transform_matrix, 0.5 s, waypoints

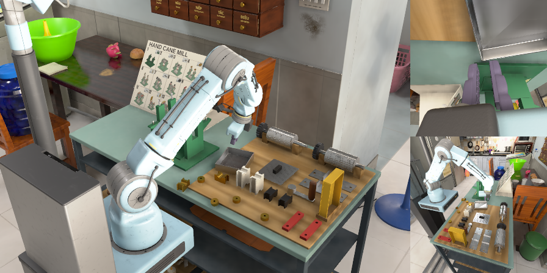R 584 44 79, -6 23 -97, -96 -28 -1, 15. Base. Camera -564 -817 955, 64 56 -52, 65 -76 -3
matrix: 0.275 -0.960 -0.057 0.584 -0.931 -0.280 0.233 0.044 -0.240 -0.011 -0.971 0.079; gripper: 0.015
base: 0.000 0.000 0.000

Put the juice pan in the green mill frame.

matrix: 0.265 -0.963 -0.054 0.580 -0.933 -0.270 0.236 0.050 -0.242 -0.012 -0.970 0.040
